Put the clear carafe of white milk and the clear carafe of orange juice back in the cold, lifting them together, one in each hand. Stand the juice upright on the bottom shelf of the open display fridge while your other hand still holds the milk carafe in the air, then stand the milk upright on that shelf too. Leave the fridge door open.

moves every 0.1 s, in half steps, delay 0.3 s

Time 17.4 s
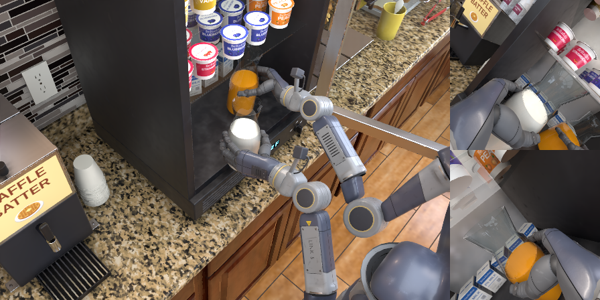C551 R521704484405527514514499599077t515503624i521595625m504595625r487594622l473590609e595720383 L520697428486514598599500514077t514496624i520404626m504404625r487404622l471406607e562740321

hold
hold
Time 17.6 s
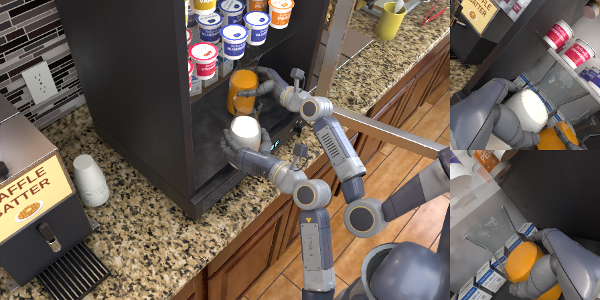C551 R521704483405527514514499599077t515503624i521595625m504595625r488594622l473590609e595720383 L520697428486514598599500514077t514496624i520404626m504404625r487404622l471406607e562740322

Lt506458493r500507501l501501501
L503496498
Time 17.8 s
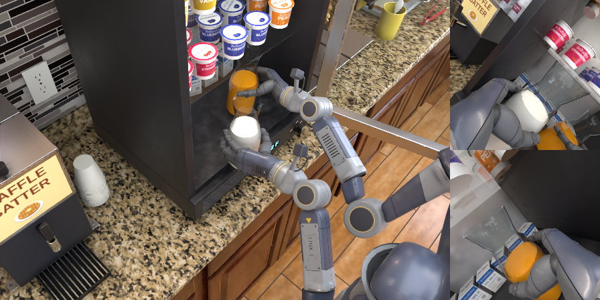C551 R521704483405527514514499599077t516503624i521595625m504595625r488594622l473590609e595720383 L520697428486514598599500514077t514496624i520404626m504404625r487404622l471406607e562740322

hold
L502496496
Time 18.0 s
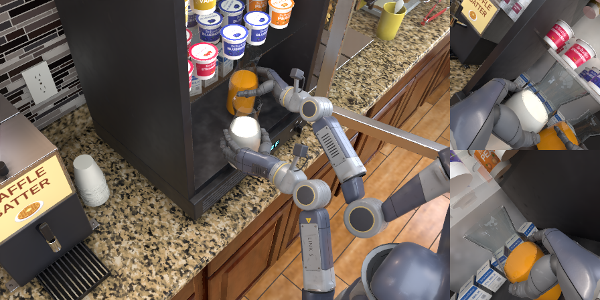C551 R521704483405527514514499599077t516503624i521595625m504595625r488594622l473590609e595720383 L520697428486514598599500514077t514496624i520404626m504404625r487404622l471406607e562740322

hold
L503496498
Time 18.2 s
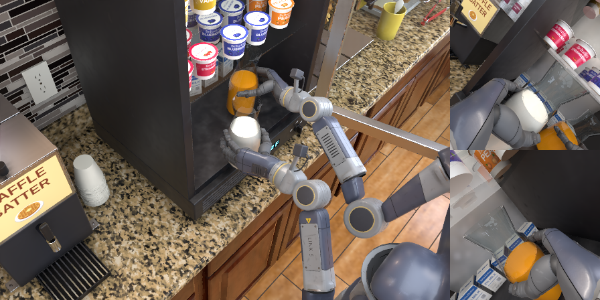C551 R521704483405528514514499599077t516503624i521595625m504595625r488594622l473590609e595720383 L520697428486514598599500514077t515496625i520404626m504404625r487405622l472407608e562740322

hold
R504498499499500498500
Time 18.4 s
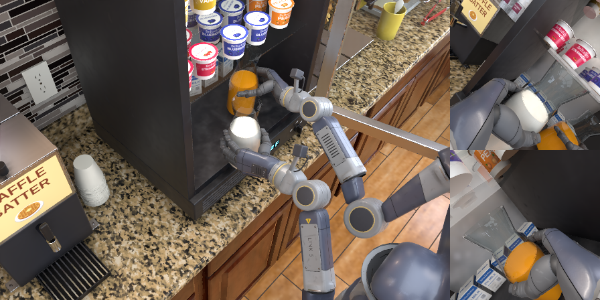C551 R521704483405528514514499599077t516503624i521595625m504595625r488594622l473590609e595720383 L520697428486514598599500514077t515496625i520404626m504404625r487405622l472407608e562740322

R500498500499500496500
R497500500498500494500
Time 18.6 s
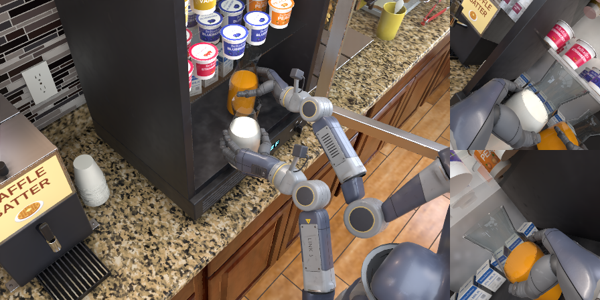C551 R521704483405528514514499599077t516503624i521595625m504595625r488594622l473590609e595720383 L520697428486514598599500514077t515496625i520404626m504404625r487405622l472407608e562740322

R497500500498500494500
R500502500499500496500t500522499i499489501m500493500r500497500l499500500
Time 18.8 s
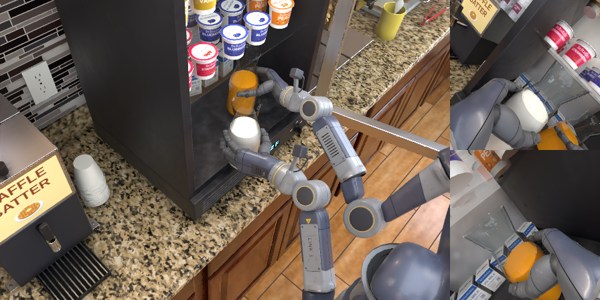C551 R521704483405529514514500599077t516503624i521595625m504595625r488594622l473590609e594719383 L520697428486514598599500514077t515496625i520404626m504404625r487405622l472407608e562740321

Rt499500500i499500500m499500500r499500500l500501500
Rt500499500i500502500m500502500r500502500l500502499
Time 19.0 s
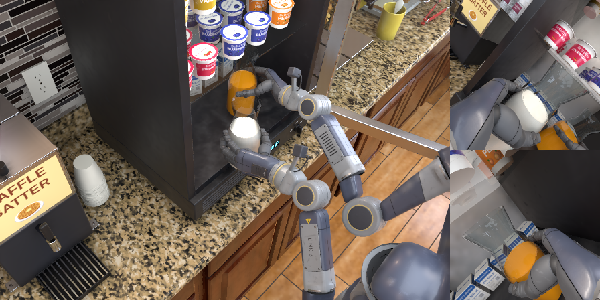C551 R520705483406532513514500599077t516503624i522595625m504595625r488594622l473590609e593718383 L520697428486514598599500514077t515496625i520404626m504404625r487405622l472407608e562740321

Rt500498500i500503500m500503500r500503500l500504499
Rt500498500i500504500m500504500r500504500l500504498
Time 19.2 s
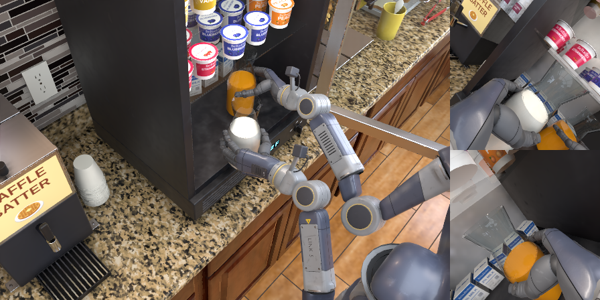C551 R519705483406533513514500599079t517502624i521595625m504595625r488594622l473590609e593718383 L520697428486514598599500514077t515496625i520404626m504404625r487405622l472407608e562740321

Rt499491500i500506500m500508500r500508500l500508497
Rt499486498i500505499m500508500r500510500l500509496
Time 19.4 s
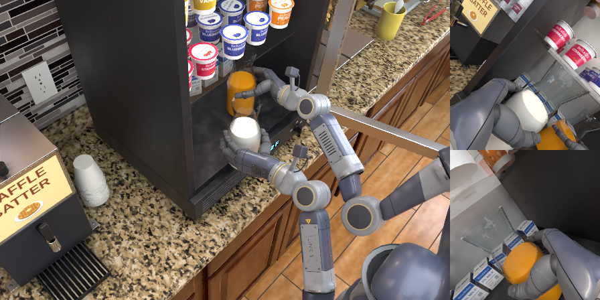C551 R520705483407533513514500599083t517499624i521597625m504597625r488596622l473592608e593718383 L520697428486514598599500514077t515496625i520404626m504404625r487405622l472407608e562740322

R502498496500500500500t499489498i500505499r500507500
Rt499497499l499507496 Li501519501m500513499r502506500l499500500
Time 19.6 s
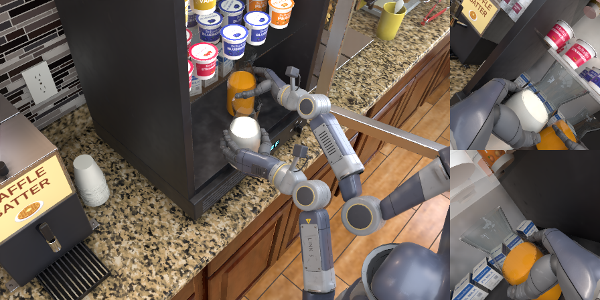C551 R520705484407533513514500599090t516496624i521601625m504600625r488599622l473593608e593718383 L520697428486514598599500514077t515496625i520404626m504404625r487405622l472407608e562740322

Rr500501500l499504498
R502496499l499503498 L500496500
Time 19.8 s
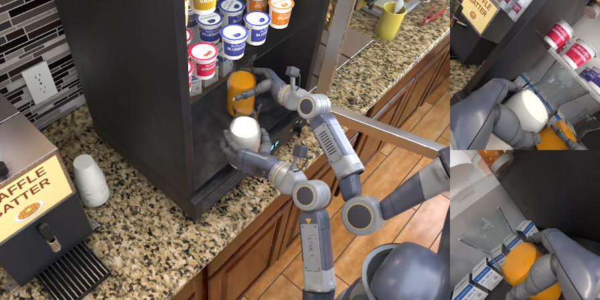C551 R520705484407533513514500599096t516486623i521602625m504605625r488606622l473600605e593718383 L520697428486514598599500514077t515496625i520404626m504404625r487405622l472407608e562740322

L496498505
L489500511t504459493r501507501l501500500
